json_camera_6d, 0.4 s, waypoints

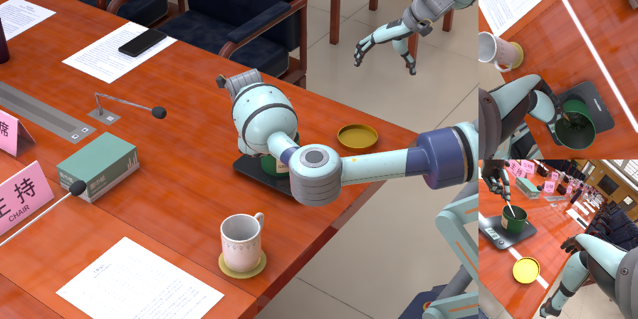R 358 -225 1958, 6 78 63, -91 -21 35, 96, tips 15 -21 117, 21 115 119, 4 116 120, -13 115 117. L 59 -36 1879, 46 14 88, 29 -96 0, 0, tips 17 -41 123, 17 -52 125, 7 -45 63, -10 -44 56. Camera 2041, -5 -78 -63
{"right": {"position": [0.358, -0.225, 1.958], "rotation": [-0.403, 0.593, -0.698, -0.914, -0.214, 0.346], "gripper": 0.096, "thumb": [0.015, -0.021, 0.117], "index": [0.021, 0.115, 0.119], "middle": [0.004, 0.116, 0.120], "ring": [-0.013, 0.115, 0.117]}, "left": {"position": [0.059, -0.036, 1.879], "rotation": [-0.839, -0.253, 0.481, 0.291, -0.957, 0.004], "gripper": 0.000, "thumb": [0.017, -0.041, 0.123], "index": [0.017, -0.052, 0.125], "middle": [0.007, -0.045, 0.063], "ring": [-0.010, -0.044, 0.056]}}

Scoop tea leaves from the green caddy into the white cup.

{"right": {"position": [0.358, -0.225, 1.958], "rotation": [-0.403, 0.593, -0.697, -0.914, -0.214, 0.346], "gripper": 0.096, "thumb": [0.015, -0.022, 0.118], "index": [0.021, 0.116, 0.119], "middle": [0.004, 0.116, 0.120], "ring": [-0.013, 0.115, 0.117]}, "left": {"position": [0.036, -0.017, 1.864], "rotation": [-0.808, -0.228, 0.543, 0.049, -0.945, -0.324], "gripper": 0.000, "thumb": [0.019, -0.058, 0.116], "index": [0.020, -0.034, 0.116], "middle": [0.007, -0.044, 0.063], "ring": [-0.010, -0.044, 0.056]}}
